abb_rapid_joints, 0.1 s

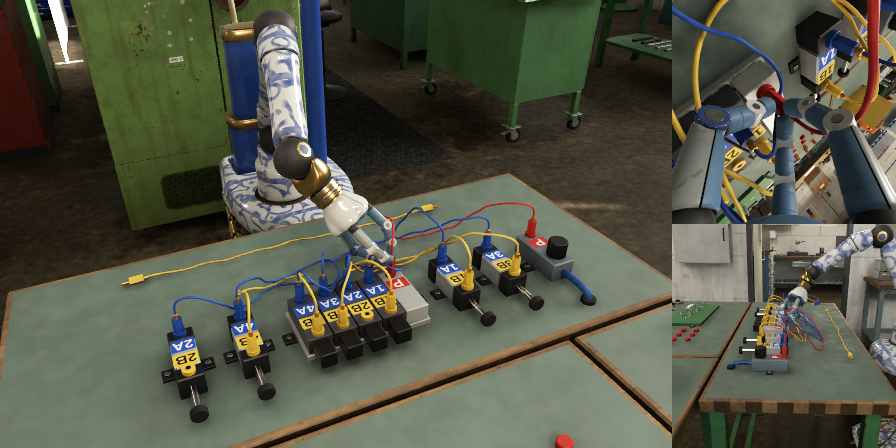R joints 11 23 -3 102 58 48 -90, 615 33 89, 46 53 -72, 59 42 68, 9, tips 0 -18 146, 10 2 147, -8 5 147. Torso joints 431. Base. Camera 1383 -368 701, -79 31 -53, 39 92 -3
MoveAbsJ [10.6,23.1,-2.6,102.1,58.1,47.6,-90.4], vmax, fine, tool0;
g_MoveTo 8.9;
Set_thumb [0.0,-17.6,146.1];
Set_index [9.8,2.4,146.7];
Set_middle [-8.0,5.4,146.6];
Set_torso [430.6];
Set_base [0.0,0.0,0.0];

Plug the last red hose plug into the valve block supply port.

MoveAbsJ [10.5,23.1,-2.5,102.0,58.1,47.6,-90.3], vmax, fine, tool0;
g_MoveTo 18.3;
Set_thumb [0.0,-17.6,147.1];
Set_index [16.3,9.9,146.7];
Set_middle [-17.0,9.4,146.7];
